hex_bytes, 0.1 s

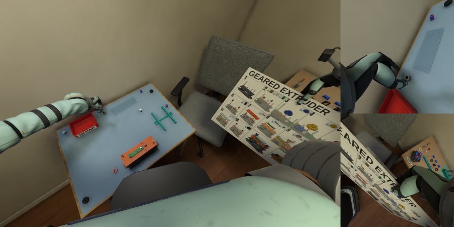R 455 338 263, -34 87 -37, 58 50 64, 0, tips 12 33 103, 17 43 104, 3 43 104. L -395 603 407, 0 100 0, 20 -1 -98, 21, tips 13 -16 104, 13 -62 105, 5 -36 62. Base. Head -13 54. Camera 680, 1 85 53, 100 -1 0

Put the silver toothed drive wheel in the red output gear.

800800800800800800FFF8008008008008008008008008007D37D28968008087A7BD1800800800800800800800800800800800800800800
